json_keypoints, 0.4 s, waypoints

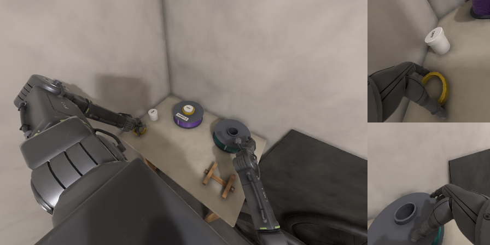R 588 71 89, 49 64 -60, 81 -58 4, 60, tips 13 -11 103, 13 88 104, 5 37 63, -8 34 56, -18 33 50. L 315 589 13, 0 0 -100, -66 -75 0, 81, tips 13 11 103, 20 -88 105, 5 -89 105, -8 -34 56, -18 -33 50. Base. Camera 112 53 669, 49 42 -76, 65 -76 0
{"right": {"points": [529.6, -5.5, 160.9, 555.2, 94.7, 87.9, 620.5, 47.9, 90.9], "thumb": [13.1, -10.8, 103.2], "index": [13.0, 87.6, 104.3], "middle": [5.3, 36.9, 62.8], "ring": [-8.3, 33.9, 55.6], "little": [-18.1, 33.1, 50.5]}, "left": {"points": [314.6, 589.0, 132.5, 281.4, 551.8, 12.3, 348.1, 627.1, 12.7], "thumb": [12.6, 10.8, 103.2], "index": [20.3, -87.5, 104.9], "middle": [5.3, -89.5, 105.3], "ring": [-8.3, -33.9, 55.8], "little": [-18.1, -33.2, 50.4]}, "base": [0.0, 0.0, 0.000]}

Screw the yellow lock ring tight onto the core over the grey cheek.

{"right": {"points": [529.6, -5.5, 160.9, 555.1, 94.8, 87.9, 620.7, 47.8, 91.0], "thumb": [13.2, -10.4, 103.5], "index": [12.8, 89.4, 104.5], "ring": [-8.3, 34.1, 55.4], "little": [-18.0, 33.1, 50.4]}, "left": {"points": [314.6, 588.9, 132.5, 283.3, 553.9, 12.4, 346.2, 624.9, 12.7], "thumb": [12.6, 5.8, 104.1], "index": [20.2, -84.6, 105.3], "middle": [5.2, -82.3, 105.3], "ring": [-8.3, -34.2, 55.9], "little": [-18.0, -33.2, 50.4]}, "base": [0.2, -0.1, 0.000]}
